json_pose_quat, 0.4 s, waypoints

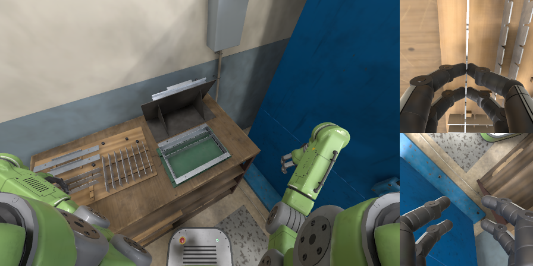R 384 -409 107, 0 0 -100, 22 97 0, 40, tips 18 -28 146, 18 28 147, -18 28 147, -18 -28 147. L 276 581 93, 0 0 -100, 90 44 0, 0, tips 19 5 145, 18 -6 145, -18 -6 145, -18 5 145. Base. Head 0 53. Camera 97 10 761, 60 -1 -80, 0 -100 1
{"right": {"position": [0.384, -0.409, 0.107], "rotation": [0.002, -0.113, -0.994, 0.001], "gripper": 0.040, "thumb": [0.018, -0.028, 0.146], "index": [0.018, 0.028, 0.147], "middle": [-0.018, 0.028, 0.147], "ring": [-0.018, -0.028, 0.147]}, "left": {"position": [0.276, 0.581, 0.093], "rotation": [0.000, 0.527, 0.850, 0.003], "gripper": 0.000, "thumb": [0.019, 0.005, 0.145], "index": [0.018, -0.006, 0.145], "middle": [-0.018, -0.006, 0.145], "ring": [-0.018, 0.005, 0.145]}, "base": [0.000, 0.000, 0.000], "head": [0.000, 0.933]}

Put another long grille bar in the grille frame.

{"right": {"position": [0.384, -0.410, 0.107]}, "left": {"position": [0.357, 0.443, 0.112], "rotation": [0.000, 0.521, 0.853, 0.000], "thumb": [0.019, -0.022, 0.126], "index": [0.018, 0.033, 0.115], "middle": [-0.018, 0.034, 0.116], "ring": [-0.018, -0.034, 0.115]}}
